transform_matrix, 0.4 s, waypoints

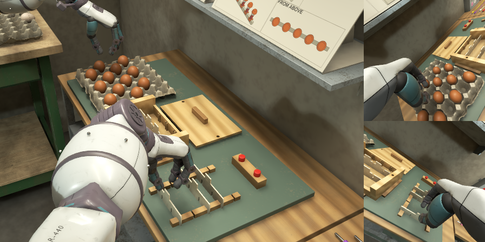R 646 -314 107, 1 0 -100, 100 -9 1, 19, tips 21 38 153, 29 78 155, 6 78 154. L 781 292 174, 0 0 -100, -89 46 0, 19, tips 21 -39 153, 29 -78 155, 5 -78 154. Base. Camera 258 -919 801, 47 66 -58, 83 -56 2
right matrix: 0.090 0.996 0.008 0.646 0.996 -0.090 -0.002 -0.314 -0.001 0.008 -1.000 0.107; gripper: 0.019; thumb: 0.021 0.038 0.153; index: 0.029 0.078 0.155; middle: 0.006 0.078 0.154
left matrix: -0.458 -0.889 0.001 0.781 -0.889 0.458 -0.001 0.292 0.001 -0.001 -1.000 0.174; gripper: 0.019; thumb: 0.021 -0.039 0.153; index: 0.029 -0.078 0.155; middle: 0.005 -0.078 0.154
base: 0.000 0.000 0.000

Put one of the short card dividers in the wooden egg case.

right matrix: 0.090 0.996 -0.003 0.645 0.996 -0.090 -0.007 -0.314 -0.007 -0.003 -1.000 0.091; gripper: 0.009; thumb: 0.021 0.044 0.153; index: 0.029 0.073 0.155; middle: 0.006 0.074 0.154
left thumb: 0.021 -0.038 0.153; index: 0.029 -0.079 0.155
